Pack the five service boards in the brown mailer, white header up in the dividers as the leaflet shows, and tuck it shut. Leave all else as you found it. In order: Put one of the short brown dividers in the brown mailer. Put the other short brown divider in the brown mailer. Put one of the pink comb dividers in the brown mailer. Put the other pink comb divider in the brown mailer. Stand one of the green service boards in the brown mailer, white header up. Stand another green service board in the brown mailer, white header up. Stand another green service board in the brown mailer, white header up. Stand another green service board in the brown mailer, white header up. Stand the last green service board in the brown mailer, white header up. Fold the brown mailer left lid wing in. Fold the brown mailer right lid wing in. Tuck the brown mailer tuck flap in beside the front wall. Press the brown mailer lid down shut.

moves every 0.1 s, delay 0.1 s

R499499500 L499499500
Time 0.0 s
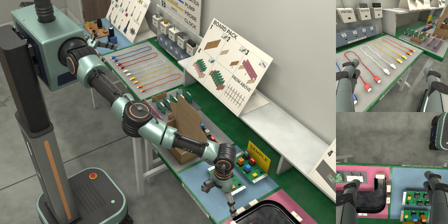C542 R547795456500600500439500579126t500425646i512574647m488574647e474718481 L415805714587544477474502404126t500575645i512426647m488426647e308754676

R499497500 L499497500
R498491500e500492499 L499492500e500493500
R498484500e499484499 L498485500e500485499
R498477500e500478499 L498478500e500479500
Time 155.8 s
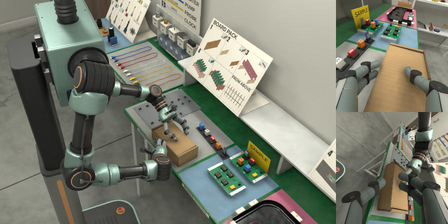C542 R488799525487546588544423546026t500478645i512521646m488521647e427742445 L514816561556554437429492430049t500533645i512469647m488465647e415747576

L486462518
L481464519t500502500
L478469520
L482478515
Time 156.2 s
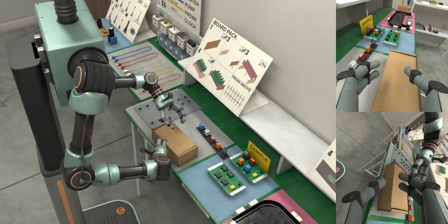C542 R487799525487546588544423546026t500478645i512521646m488521647e427742445 L511803567556555438429492430049t500534646i512468647m488467647e405748577

L491490507
hold
hold
hold
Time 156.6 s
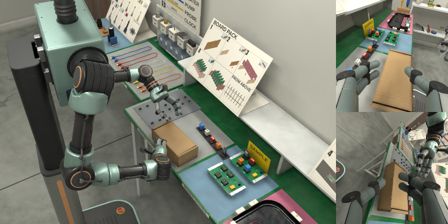C542 R487799525487546588544423547026t500478645i512521646m488521647e427742445 L505796573556555438429492430050t500534645i512467647m488467647e400748580

hold
L499499500
hold
hold
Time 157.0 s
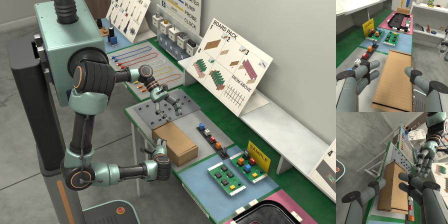C542 R487799525487546588544423547026t500478645i512521646m488521647e427742445 L505796573556554437429492430050t500534645i512467647m488467647e400748580

hold
hold
L499499500
hold
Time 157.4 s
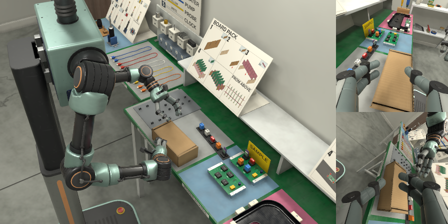C542 R487799525487546588544423546026t500478645i512521646m488521647e427742445 L505796573556554437429492430050t500534645i512467647m488467647e400748580

hold
hold
hold
hold
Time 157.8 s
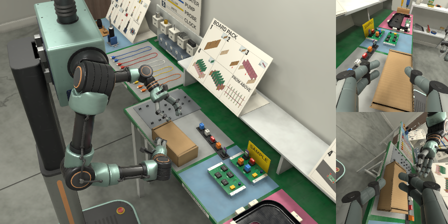C542 R487799525487546588544423546026t500478645i512521646m488521647e427742445 L505796573556554437429492430050t500534645i512467647m488467647e400748580

done
